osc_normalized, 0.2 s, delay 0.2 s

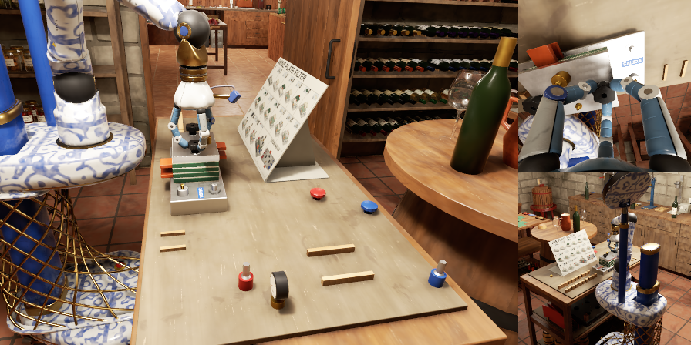R 376 -312 152, 0 1 -100, -70 -72 -1, 29, tips 0 -21 146, 19 7 145, -20 16 146. Base. Camera 330 -1116 479, 22 87 -45, 97 -22 4

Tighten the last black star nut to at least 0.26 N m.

[0.000, 0.000, 0.000, 0.000, 0.000, 0.000, 0.63, 0.000, 0.000, 0.000, 0.000, 0.000, 0.000, 0.000, 0.000, 0.000, 0.000, 0.000, 0.000]
